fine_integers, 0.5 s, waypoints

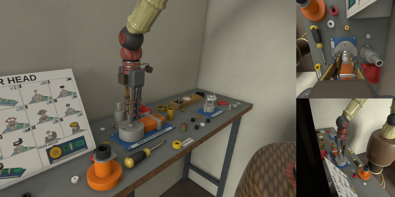R 596 -110 100, 0 0 -100, 96 -27 0, 26. Camera 212 401 411, 49 -80 -36, -85 -53 3
59632,-10956,10043,-25004,-18965,36,2618

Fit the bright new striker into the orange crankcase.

59639,-10926,9263,-25013,-18972,22,3736
